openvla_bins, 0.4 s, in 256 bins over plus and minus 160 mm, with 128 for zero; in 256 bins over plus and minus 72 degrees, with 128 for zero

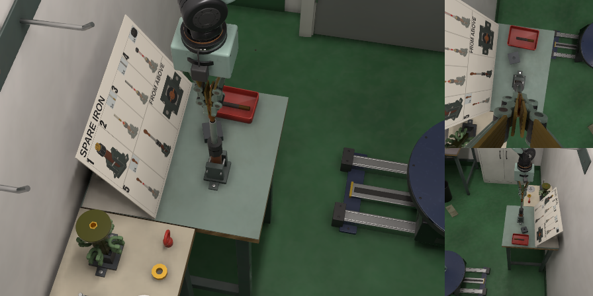R -25 -96 1646, 4 51 86, 97 17 -15, 2. Camera 1675, -4 -51 -86

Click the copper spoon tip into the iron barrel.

128 132 134 128 128 128 1
